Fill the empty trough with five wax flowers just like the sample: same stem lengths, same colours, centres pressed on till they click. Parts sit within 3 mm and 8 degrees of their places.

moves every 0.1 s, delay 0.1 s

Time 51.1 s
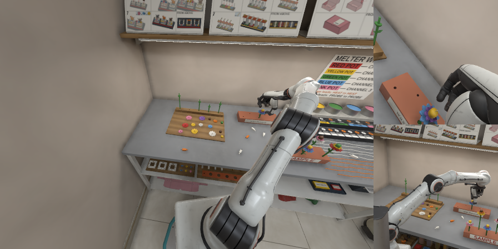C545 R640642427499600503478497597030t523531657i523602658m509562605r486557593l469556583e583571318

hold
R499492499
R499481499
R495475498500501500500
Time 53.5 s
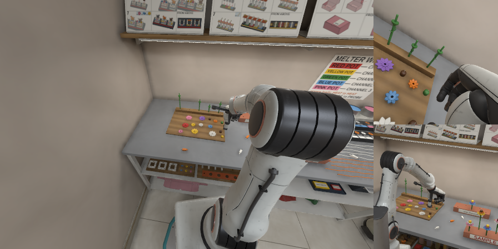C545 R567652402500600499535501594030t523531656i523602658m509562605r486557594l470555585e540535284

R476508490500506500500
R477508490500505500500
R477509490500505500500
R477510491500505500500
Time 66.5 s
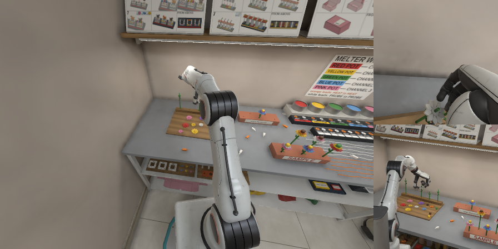C545 R528641453500600500574500567031t522530658i523604660m509562604r486557590l470555584e524559326

R500487499r500500503
R500476498r500500503
R498473495500501500500
R495479489500502500500
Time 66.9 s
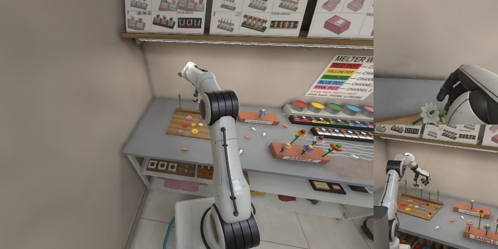C545 R528634453500600501574500567031t522530658i523604660m509562605r486557593l469555584e524558325

R489492480500503500500
R484504471500505500500
R479514465499507499500
R475518461499507499500
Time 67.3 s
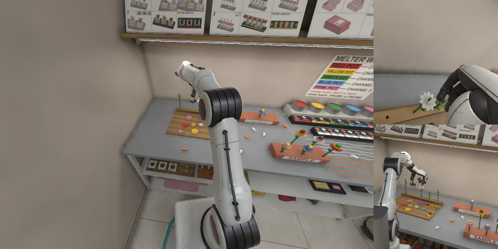C545 R521633441500600501579499561031t522530658i523604660m509562605r486557594l469555584e521552317

R473521460499507500500
R474522461499508500500
R474524462499508500500
R474525462499508500500
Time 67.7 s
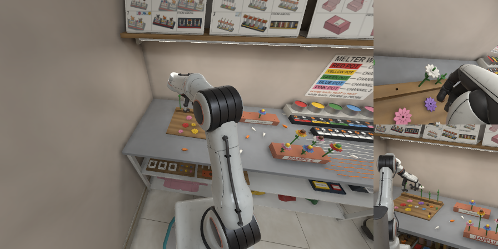C545 R509643425500600502586499552031t522530658i523604660m509562605r486557594l469555584e517548310

R474525462498507500500
R474524462498507500500
R475523463499507501500
R476522465499507501500
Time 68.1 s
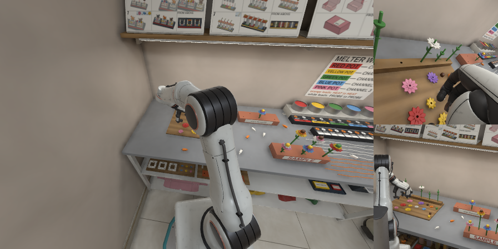C545 R499653411501600501590499543031t522530658i523604660m509562605r486557594l469555584e513547307

R481519471499506500500
R487515480499504500500
R495508489
hold
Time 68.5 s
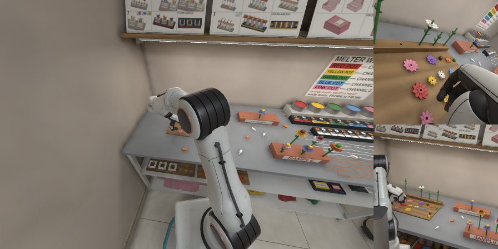C545 R491660401501600501593499536031t522530658i523604660m509562605r486557594l469555584e509547305

R501499499
hold
R501500499t501503497i501497497
R501506499t501505497i501495497
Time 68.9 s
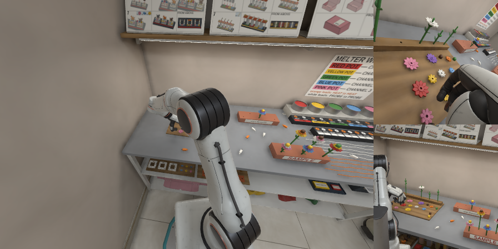C545 R491661400500600501593499536031t522530658i523604660m509562605r486557594l469555584e509547305

R501512500499500500500i501495497
R501515500i501496499
R501514500
R501512499i500498500
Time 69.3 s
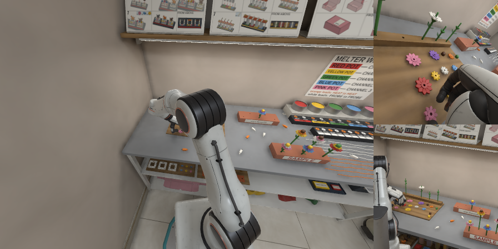C545 R491666400501600499593500536024t523535655i524598656m509562605r486557594l469555584e507549307

R501510499i500498500l501500500
Rt500502499i500496499m500500498r500500498l501500498
Rt501502499i499500500m499500500r499500500l501500500
R501499499i500501500r500500501
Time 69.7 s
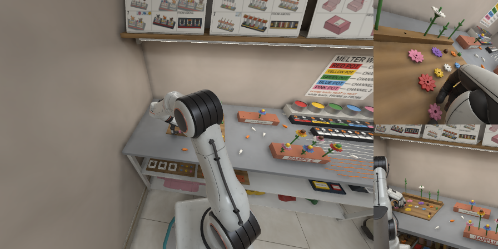C545 R491670400500600500593500536021t523536654i524594656m509562604r486557593l470556583e506550309

Rm500500501r500500501
hold
hold
Rt500505500i500495500
hold
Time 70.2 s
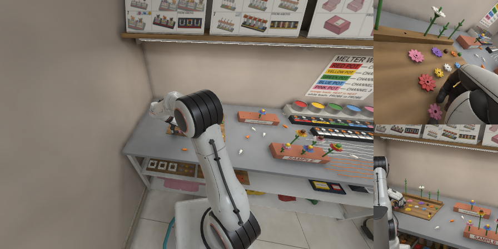C545 R491670401500600500593500536021t524537654i524596656m509562605r486557594l470555584e506550309

hold
Ri500495500
hold
Rt500501500i500495500
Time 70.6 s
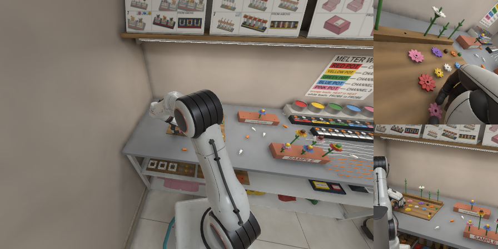C545 R491670401500600500593500536013t524542654i524591657m509562605r486557594l470555584e506550309

Rt500499500i500499499
Rt500501499i500498498m500500498r500500497l500500498
Rt501503498i501496497m500499495r500500496l501500496
Ri501496499r500500496
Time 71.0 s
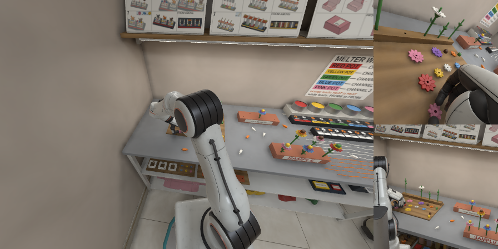C545 R491670401500600500593500536013t524541654i525589656m509562604r486557593l470555583e506550309

Rt501505499i501495499m500500495r500500496l501501496
Rm500500495r500500496l501501496
Rr500500496
R501499499t500505499m500500496r500501496l500501497
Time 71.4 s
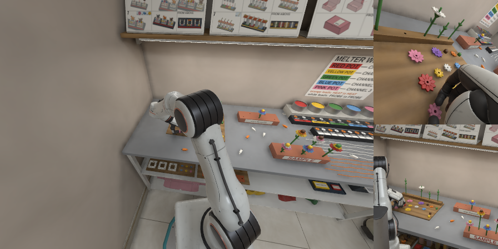C545 R491670401500600500593500536011t525542654i525587656m509561597r486557587l470556578e506550309

Rm500500496r500501496l500501497
R501493500t500506498i500496499m500500496r500501496l500501497
R502481501500499501500i500495499m500501496r499501496l500501497
R507472508500497501500
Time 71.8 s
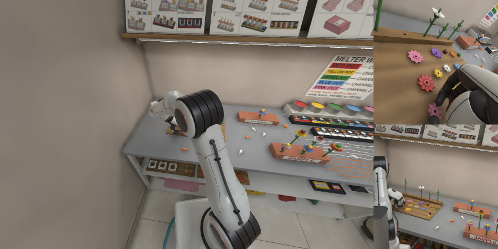C545 R491666401500600500593500537010t524543654i525588656m509561592r486558582l470558574e508549308

R515470518500494500500
R521473528500491500500i501495498m500502498r500502499l500501499
R525474534500489500500
R528472538501488500500
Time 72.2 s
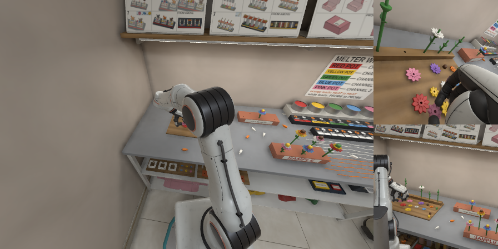C545 R498656410500600499589501546011t524543654i525588657m509563590r486559580l469559573e511547307

R528470538501488500500r499502499
R528470537501488500500
R527471538501488500500
R528471538502487500500
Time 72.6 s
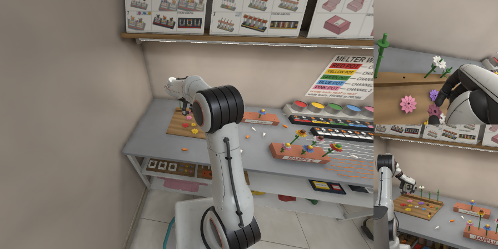C545 R510644426500600498579501562011t524543654i525588657m509564589r485561580l469559572e518547309

R528472538502487500500
R528473538502488501500
R526476538502489501500
R523480533502490500500
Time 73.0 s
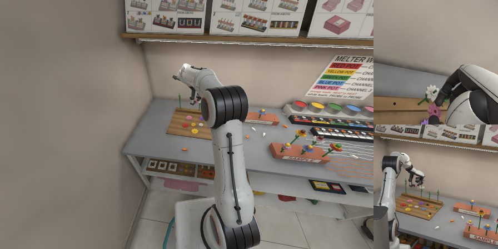C545 R522632443500600499566501575011t524543654i525588657m509564589r485561579l469559572e523549314

R517486524501493500500
R510491515501495500500
R506496509
R503498504502499501500
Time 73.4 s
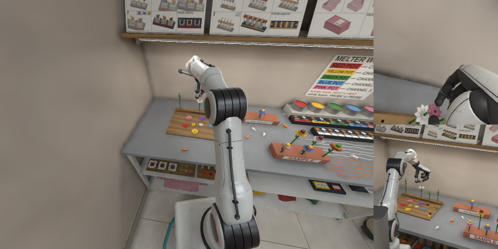C545 R528627453500600498557501582011t524543654i525588657m509564589r485561579l469559572e526554321

R501499501
R501498500501500500500
hold
hold
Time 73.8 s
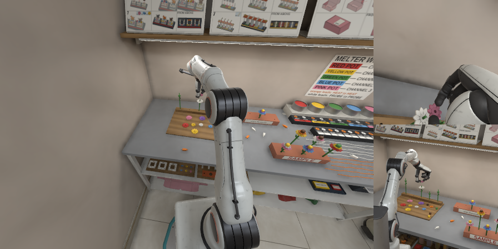C545 R529627453500600500557500582011t524543654i525588657m509564589r485561579l469559572e527554321

hold
R500508499
R500516499
R500518499
R500514499
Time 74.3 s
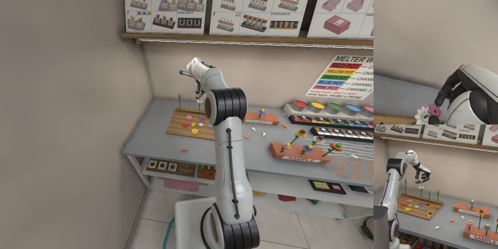C545 R529630453500600500557500582011t524543654i525588657m509564589r485561579l469559572e527554321

R500511499
R500508499
hold
R501500499t502505499
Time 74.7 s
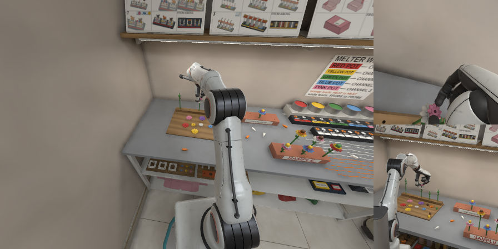C545 R529636453500600500557500582011t524543654i525588657m509564589r485561579l469559572e526555322

hold
hold
R500503499
R500506499
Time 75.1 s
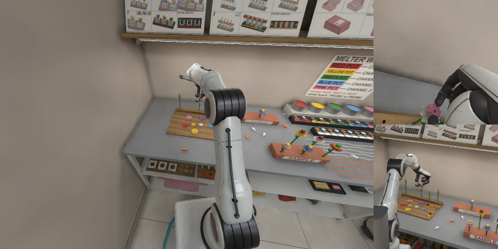C545 R529636453500600500557500582011t525543655i525588657m509564589r485561579l469559572e526555322

R500505499
hold
hold
Rt500504498i501496498
Rt500501500i500499500
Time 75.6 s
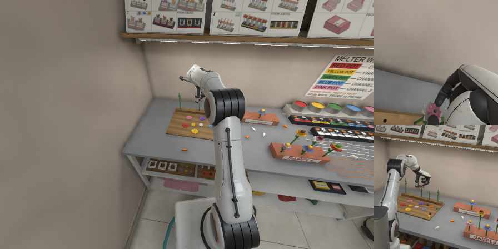C545 R529638453500600500557500582011t526543655i525588657m509564589r485561579l469559572e526555322

Rt500499500i500501500
Rt500499500
Rt500498500i500502500
Rt500497500i500503500
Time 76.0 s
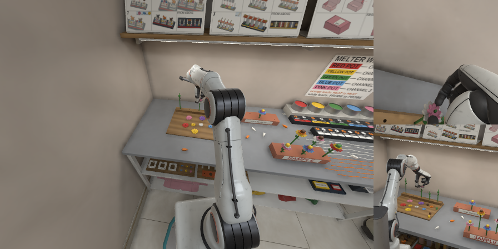C545 R529638453500600500557500582013t525542655i525589657m509564589r485561579l469559572e526555322

Rt500493501i499507500m500499503r500499502l500499502
Rt499495500m500499508
Rt499498500m500497511r500497508l501497507
Rm500498510r500498506l501499504
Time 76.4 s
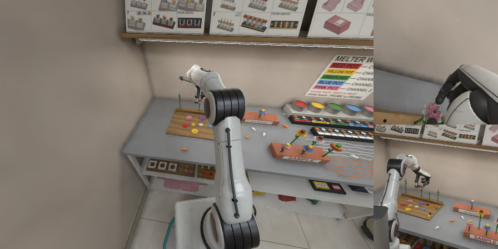C545 R529638453500600500557500582021t525536655i524595657m509563592r485560581l468559574e526555322

Rm500500508l501498508
Rm500501505r500500503l501499506
Rr500500503
Rm500500502r500500503
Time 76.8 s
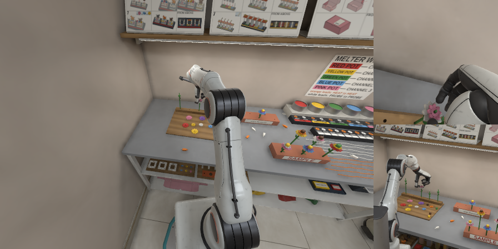C545 R529638453500600500557500582021t524537655i524596657m509562604r486558588l469556582e526555322

Rr500500503l501500501
Rr500500503l501500501
R501497499r500500503
R501488499
R501479498
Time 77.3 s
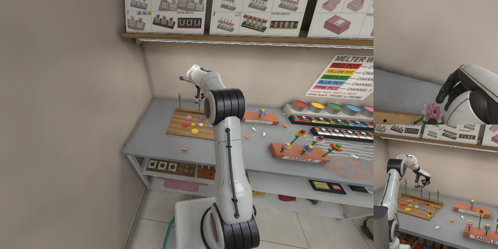C545 R529638453500600500557500582021t524537655i524596657m509562605r486558593l470556585e526555322

R504478494
R508487487499501500500
R515502478
R520513470500502500500
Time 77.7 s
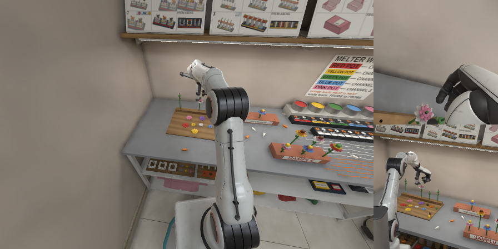C545 R530631451500600499557500582021t524537655i524596657m509562605r486558593l470556585e527553319

R524519464
R525518461500502500500
R526518459500503500500
R526519459500503500500
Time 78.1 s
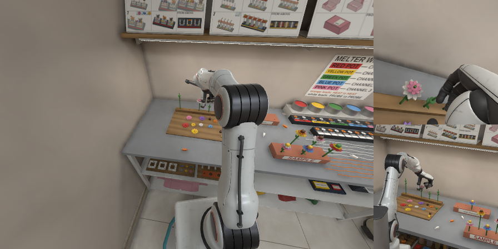C545 R539638436500600500559500580021t524537655i524596657m509562605r486558593l470556585e531544308

R526519460499502500500
R526520461499502500500
R526520460499503500500
R526520460499503499500
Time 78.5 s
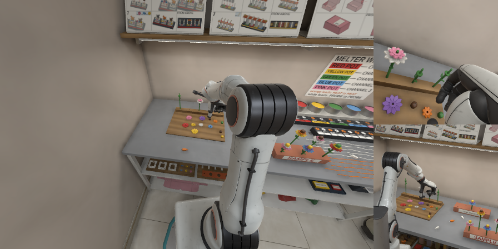C545 R552648417499600501563500578021t524537655i524596657m509562605r486558593l470556585e535538294

R526518460499502499500
R524518462499502500500
R519515470500502500500
R513513479
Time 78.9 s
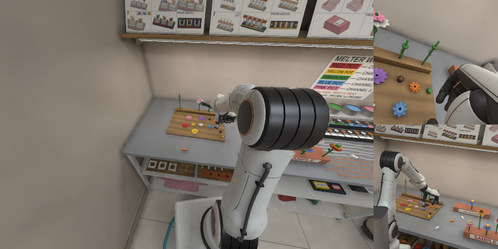C545 R561656402500600500565500576021t524537655i524596657m509562605r486558593l470556585e536535287

R506507489499501499500
R502502496
hold
hold
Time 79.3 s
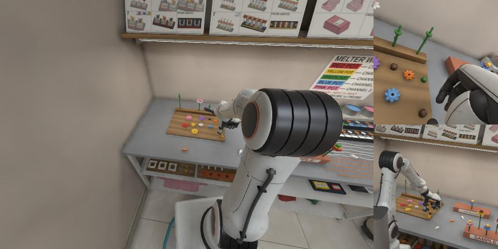C545 R565659397500600500566500575021t524537655i524596657m509562605r486558593l470556585e537535285

hold
hold
R498505503i500499499
R497511507t500503499i501496499m500500498r500500499l500500499
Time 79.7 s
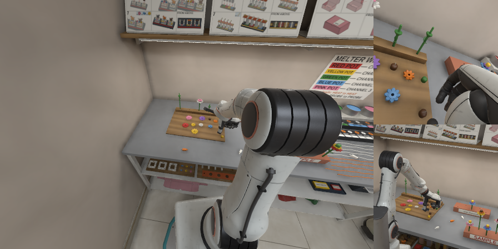C545 R565659397500600500566500575021t524537655i524596657m509562605r486558593l470556585e537535285

R497515506t500502500i500497500m499500500r500499500l501500500
R498515503i500499500l501500500
R499513500t500503499i500498499m500500498r500500498l500500498
R500511499t500499500i500499500m500500501r500500501l500500501
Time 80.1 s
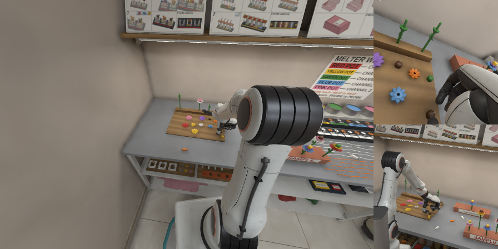C545 R563666399500600500566500575017t524539655i524594657m508562605r486557593l470555584e537537291

Rt499501499i500497499m500500499r500500499l500500499
Rt500500501i500500501m500500502r500500502l500500501
R500499499t500502500i500498500m500501500r500501500
Ri500501500m500500501r500500501
Rt500502500i500497500
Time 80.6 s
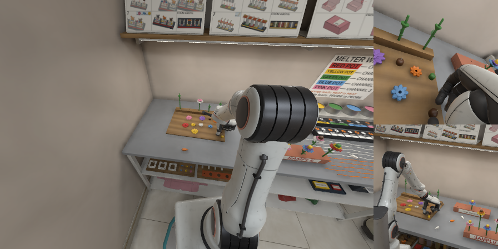C545 R564668399500600500566500575015t524541655i524592657m509562605r486557593l469556584e537537293

Rt500504500i500495500m500500501l501500500
Rt500504500
Rt500504500i501495500
Ri501495500
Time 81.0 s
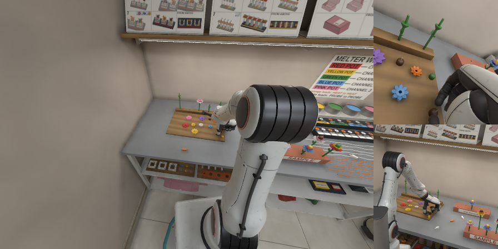C545 R563668399500600500566500575009t524544655i525588657m509561605r486557594l470556584e537537293

Rt500502500i501495500
Rt500503500i500495500
Rt500503500i500495500
Rt500504500i500495500
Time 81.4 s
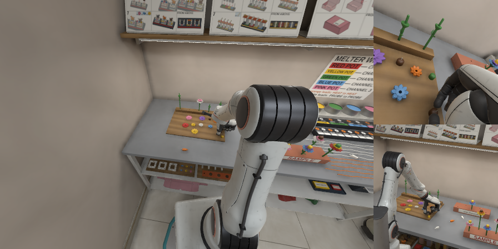C545 R564668399500600500566500575003t524547655i526583657m509562605r486557594l470556584e537537293

Rt500504500i501494500
Rt500501499i500498498
Rt501504497i501495496m500500497r500501497l500500497
Rt501507496i501493495m500499495r500500496l501500496
